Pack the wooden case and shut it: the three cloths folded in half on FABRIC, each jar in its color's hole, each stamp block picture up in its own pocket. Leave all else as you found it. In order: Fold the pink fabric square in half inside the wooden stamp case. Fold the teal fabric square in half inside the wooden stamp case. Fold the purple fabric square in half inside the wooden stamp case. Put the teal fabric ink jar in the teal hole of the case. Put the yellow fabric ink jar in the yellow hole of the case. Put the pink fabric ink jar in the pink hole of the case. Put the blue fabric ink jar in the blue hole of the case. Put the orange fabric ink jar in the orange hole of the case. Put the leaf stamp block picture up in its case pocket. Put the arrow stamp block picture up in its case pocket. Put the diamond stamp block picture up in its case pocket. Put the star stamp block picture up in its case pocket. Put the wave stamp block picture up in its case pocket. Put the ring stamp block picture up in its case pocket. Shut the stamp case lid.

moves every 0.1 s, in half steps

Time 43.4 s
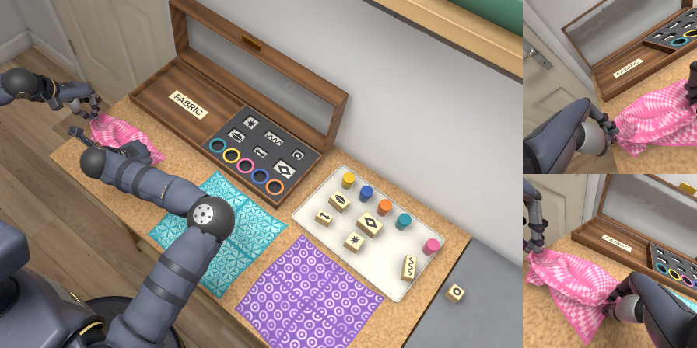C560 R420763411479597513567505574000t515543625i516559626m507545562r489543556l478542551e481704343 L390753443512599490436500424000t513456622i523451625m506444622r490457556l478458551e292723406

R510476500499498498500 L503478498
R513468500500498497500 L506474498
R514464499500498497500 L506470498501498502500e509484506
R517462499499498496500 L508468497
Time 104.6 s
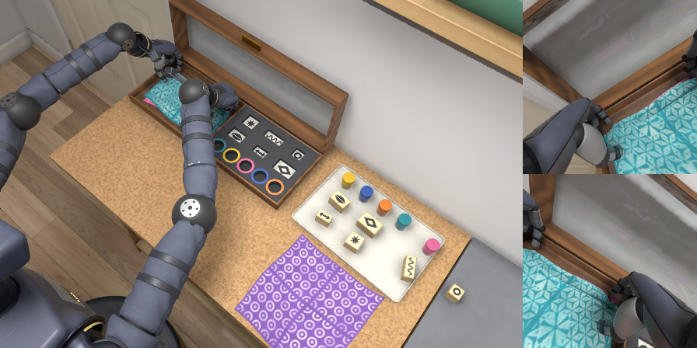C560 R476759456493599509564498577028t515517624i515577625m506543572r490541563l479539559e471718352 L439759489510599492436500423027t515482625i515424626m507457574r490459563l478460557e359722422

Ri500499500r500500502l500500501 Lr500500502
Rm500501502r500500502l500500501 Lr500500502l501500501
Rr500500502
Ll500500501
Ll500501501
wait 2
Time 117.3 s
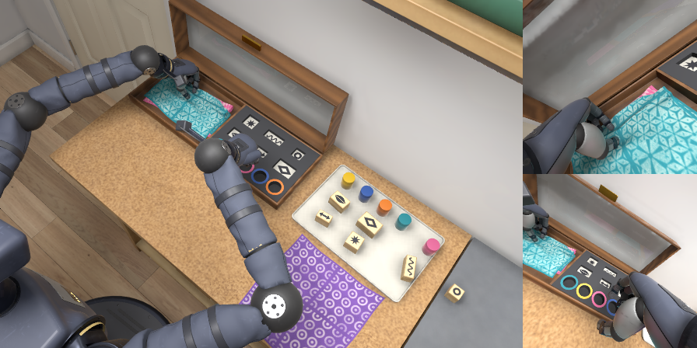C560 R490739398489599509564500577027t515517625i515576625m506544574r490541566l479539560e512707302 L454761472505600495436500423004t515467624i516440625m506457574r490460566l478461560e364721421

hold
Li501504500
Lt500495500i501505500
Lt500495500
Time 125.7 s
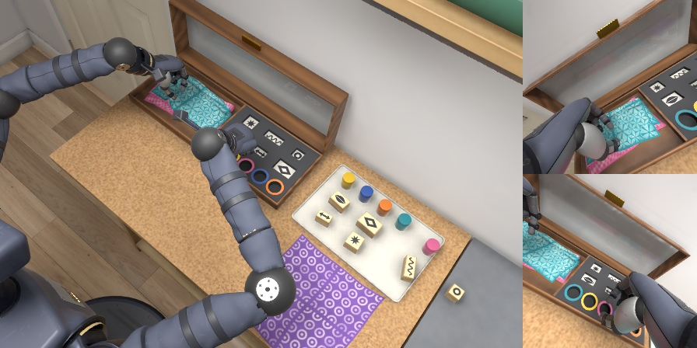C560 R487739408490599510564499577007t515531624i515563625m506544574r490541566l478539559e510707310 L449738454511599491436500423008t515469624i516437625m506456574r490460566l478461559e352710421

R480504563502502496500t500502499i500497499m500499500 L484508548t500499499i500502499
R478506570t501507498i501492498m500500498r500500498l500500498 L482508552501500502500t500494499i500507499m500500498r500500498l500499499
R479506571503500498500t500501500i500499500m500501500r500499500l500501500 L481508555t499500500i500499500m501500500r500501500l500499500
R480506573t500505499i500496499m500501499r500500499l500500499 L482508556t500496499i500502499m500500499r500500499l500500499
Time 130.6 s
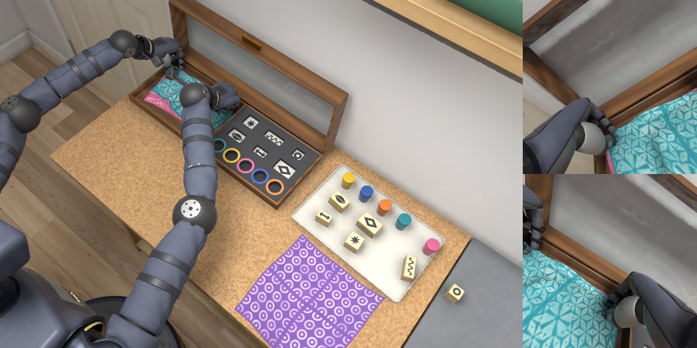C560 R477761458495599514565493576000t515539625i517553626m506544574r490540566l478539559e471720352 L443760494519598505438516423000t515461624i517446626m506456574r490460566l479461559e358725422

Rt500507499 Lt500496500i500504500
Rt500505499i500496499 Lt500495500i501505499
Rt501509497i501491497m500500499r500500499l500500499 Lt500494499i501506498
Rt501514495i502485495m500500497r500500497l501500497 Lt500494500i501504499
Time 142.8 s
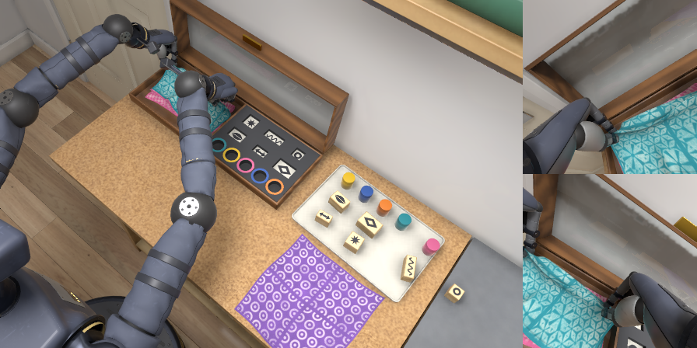C560 R475750456494599512565495576000t515538625i517552626m507545563r490543556l478542551e471714351 L441750490513599497437506423000t516462626i518448626m507455563r490457556l478458551e359718422

R496490495 L495490494
R496482491498500501500 L493484490
R493478488 L487478487498502501500
R487474487500498503500 L485472484
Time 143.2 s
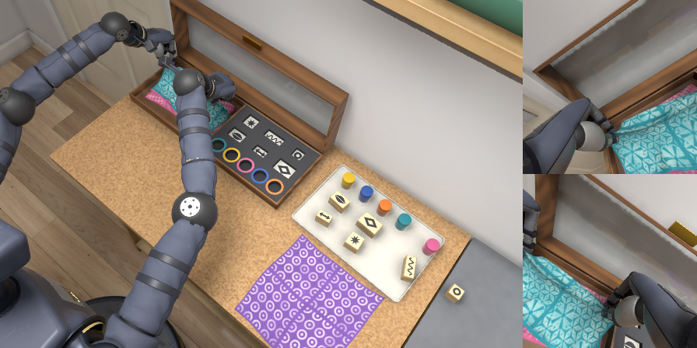C560 R474747454494599511565496576000t515538625i517552626m507545563r490543556l478542551e472712350 L439747488512599495436504423000t516462626i518448626m507455563r490457556l478458551e357717422

R488470484498498504500 L485470481497500502500
R489466483498500504500 L485466481497500502500
R488466481498500504500 L484464479496500501500t501481493
R487466483 L481464479496500501500
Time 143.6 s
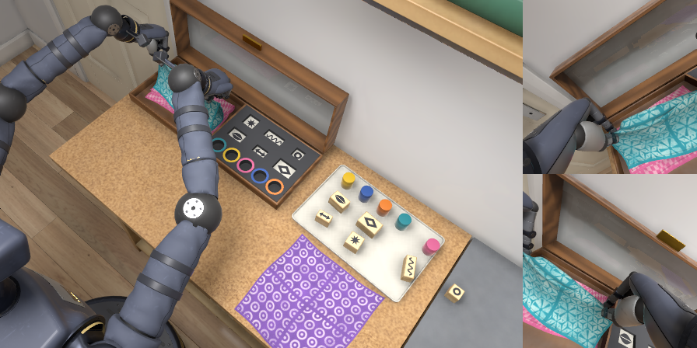C560 R471741451491599510564498577000t515538625i517552626m507545563r490543556l478542551e474708348 L436740484511599493436502423000t516462626i518448626m507455563r490457556l478458551e353714422

R487464483 L481464479
R488464484498500501500 L483464481497502502500
R488464484 L484464479
R488464484500498503500 L485462481
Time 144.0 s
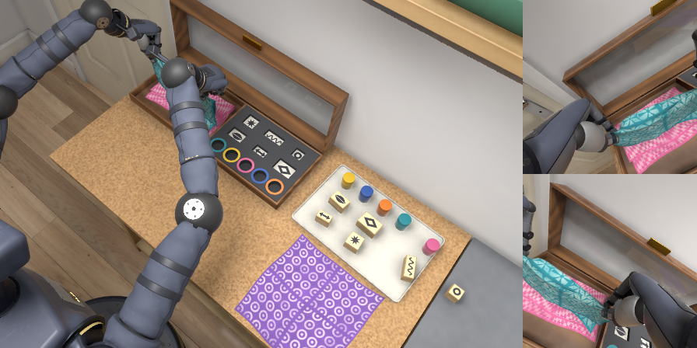C560 R469734448490599509564499577000t515538625i517552626m507545563r490543556l478542551e475704346 L432734480510599491436500423000t516462626i518448626m507455563r490457556l478458551e349711422

R487464483 L484462482e482478496
R487462483 L483464481e479480496
R487464483 L483464478e479482496
R484470479 L482468476
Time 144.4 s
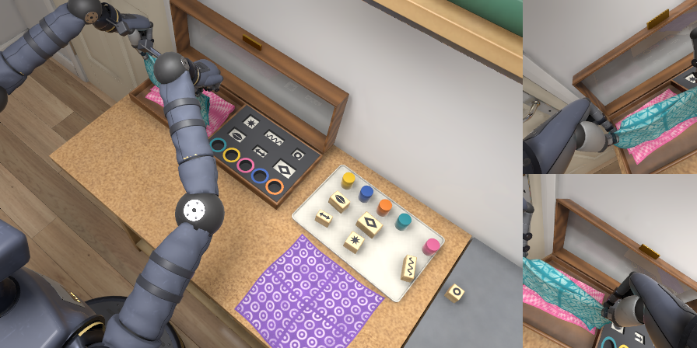C560 R466725444489599509564500577000t515538625i517552626m507545563r490543556l478542551e476700344 L428725476510599491436500424000t516462626i518448626m507455563r490457556l478458551e345707421

R481474475 L478474474
R477482470 L474482469
R473488468 L472488466
R472494466 L472494466
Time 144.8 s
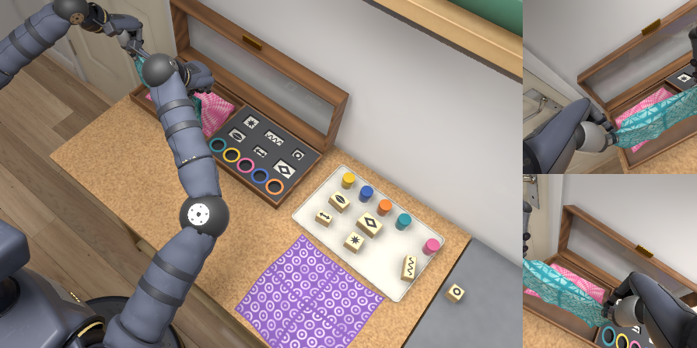C560 R461721438489599509564500577000t515538625i517552626m507545563r490543556l478542551e479696341 L423721469510599492436500424000t516462626i518448626m507455563r490457556l478458551e338706421

R472498466 L473498468
R475500467 L472500466
R472500466 L472500466
R472504466 L472502466
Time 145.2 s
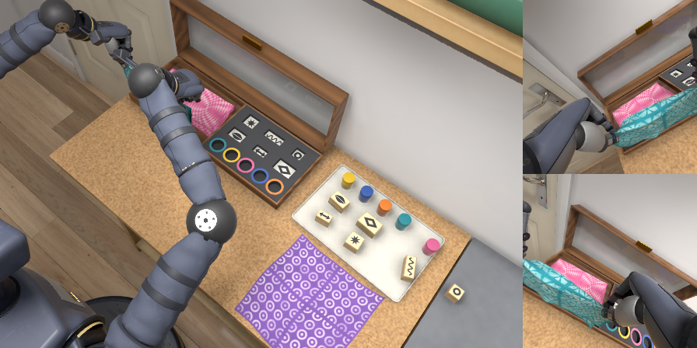C560 R455721431489599509564500577000t515538625i517552626m507545563r490543556l478542551e482695338 L417721462510599492436500424000t516462626i518448626m507455563r490457556l478458551e329707420

R473508468 L473508468e461502492
R477514470 L475514471
R478516474 L478516474
R481518479 L483518478
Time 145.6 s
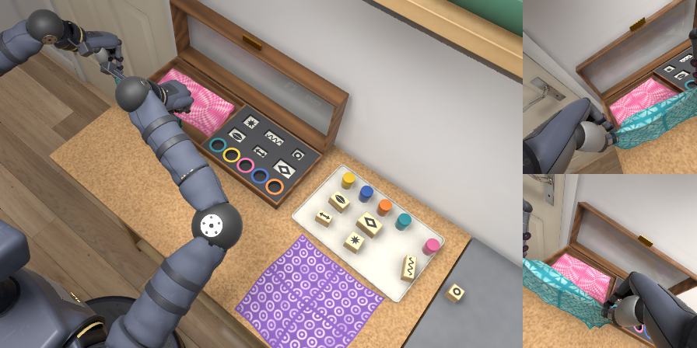C560 R450724424489599510564499577000t515538625i517552626m507545563r490543556l478542551e485695335 L412723456510599491436500424000t516462626i518448626m507455563r490457556l478458551e321709418

R487516483 L485516484
R490512487 L490512487
R494508492 L493508490
R496506495
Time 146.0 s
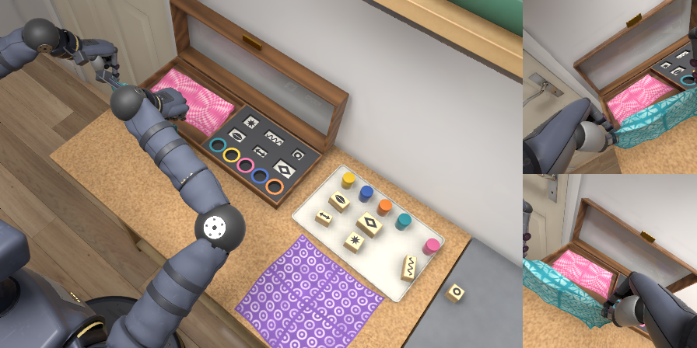C560 R447726421489599509564500577000t515538625i517552626m507545563r490543556l478542551e486695335 L409726453510599491436500424000t516462626i518448626m507455563r490457556l478458551e318710418

R499502498
hold
hold
hold
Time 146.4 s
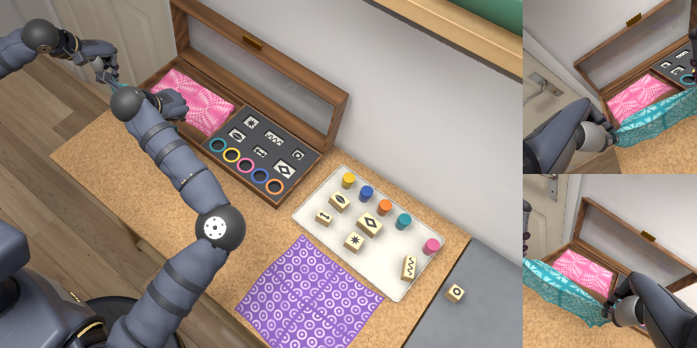C560 R447727421489599509564500577000t515538625i517552626m507545563r490543556l478542551e486695335 L409726453510599491436500424000t516462626i518448626m507455563r490457556l478458551e318710418

hold
hold
hold
hold
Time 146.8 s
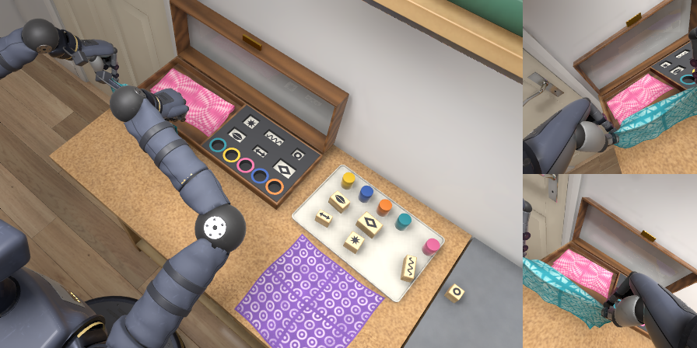C560 R447727421489599509564500577000t515538625i517552626m507545563r490543556l478542551e486695335 L409726453510599491436499424000t516462626i518448626m507455563r490457556l478458551e318710418

hold
hold
R501502502 L501506502
R504504505 L505512504
R507506510 L508520507
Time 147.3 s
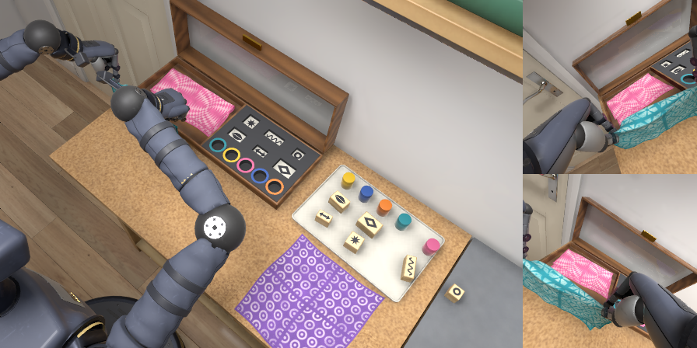C560 R448727422489599509564500577000t515538625i517552626m507545563r490543556l478542551e486696335 L410728454510599491435500424000t516462626i518448626m507455563r490457556l478458551e318711418

R511508512500502500500 L510526510499498498500
R514512515 L513532513
R515514519 L514534515
R520516523500500497500 L517534519
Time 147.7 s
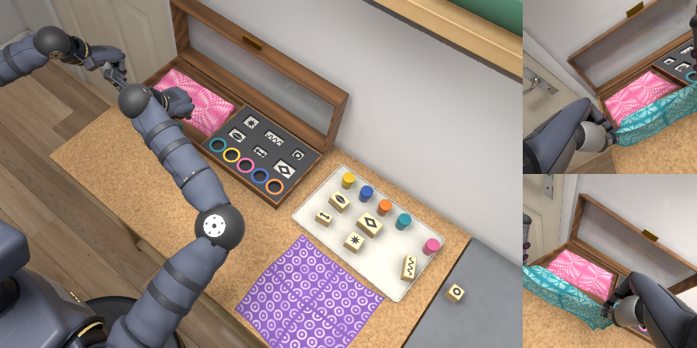C560 R451730426489599509564500577000t515539625i517552626m507545563r490543556l478542551e486697336 L413735457510599491436499423000t516462626i518448626m507455563r490457556l478458551e319713419

R522516526 L520532523
R525518529 L521526524
R526520531503502498500 L522520526502500499500
R527520532505502496500 L523516527
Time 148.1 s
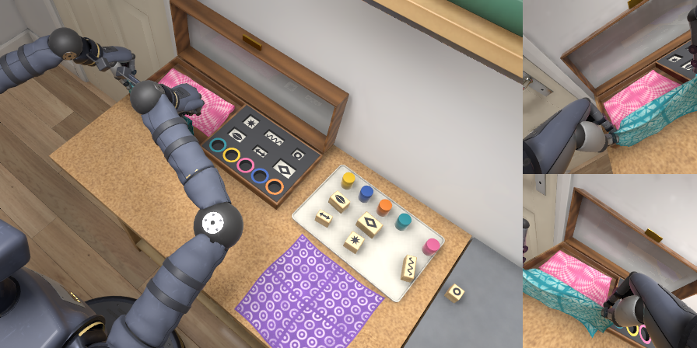C560 R456734432491599510565498576000t515538625i517552626m507545563r490543556l478542551e485700338 L417740462511599491436500423000t516462626i518448626m507455563r490457556l478458551e323716420

R527518532504500495500 L523514527e528498507
R529518531502500496500 L522514526e524496505
R527518529503500498500 L522514526
R526518531505500496500 L522514526
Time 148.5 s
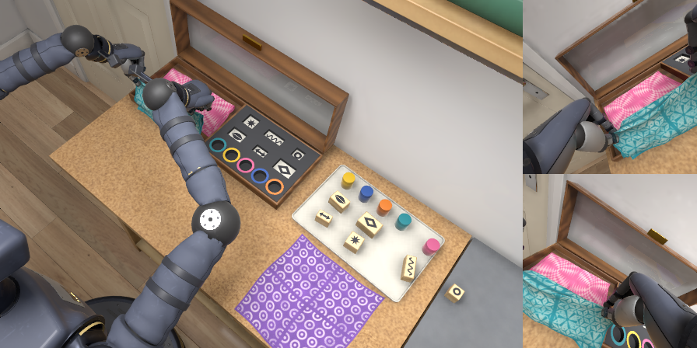C560 R462738439494599512564495576000t515538625i517552626m507545563r490543556l478542551e483703341 L422743468511599491436500423000t516462626i518448626m507455563r490457556l478458551e329715421

R526518531 L522516526
R525520529502502496500 L522514526
R523520527504502495500 L521514524
R522520526505500496500 L520516523
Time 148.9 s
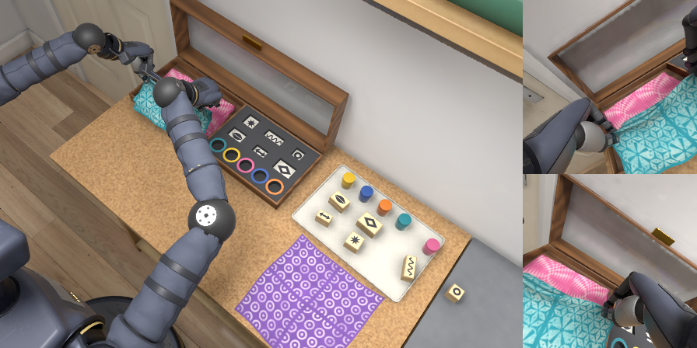C560 R467742445497599514565491576000t515538625i517552626m507545563r490543556l478542551e481706343 L427746473511599491436500423000t516462626i518448626m507455563r490457556l478458551e336717423

R521520524505500496500 L519516521
R520522523 L517516519502500499500
R519522521505502496500 L517516519
R517522519505502496500 L516516521503500500500
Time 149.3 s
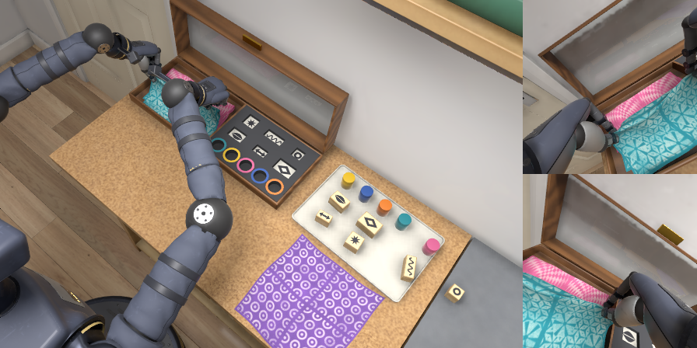C560 R472747450499599517565488575000t515538625i517552626m507545563r490543556l478542551e479709345 L430750478511599491436500423000t516462626i518448626m507455563r490457556l478458551e341718423

R516524518504500495500 L516516518
R516522518 L516516518
R516522521503500498500 L516516518502498499500
R516522521505502496500 L516516518503498498500
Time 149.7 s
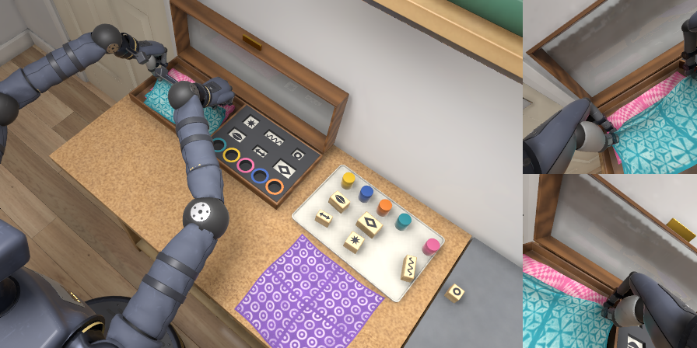C560 R475752455501598519565485575000t515538625i517551626m507545563r490543556l478542551e477713348 L434754482511599493437502423000t516462626i518448626m507455563r490457556l478458551e346720423

R517522519505502496500 L515518519
R516522518505500496500 L515516519503500500500
R516522518502500496500 L516516518
R515520516502500496500 L515516516
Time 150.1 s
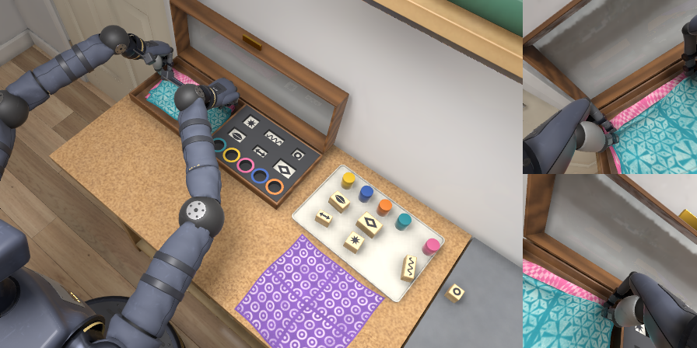C560 R479756459504598521565482574000t515538625i517551626m507545563r490543556l478542551e475716350 L437757486511599494436503423000t516462626i518448626m507455563r490457556l478458551e351722423

R514518515503500498500 L512514516502500499500
R510516513503500498500 L508510511
R509510508 L508506507
R504504505t501518494 L505502504
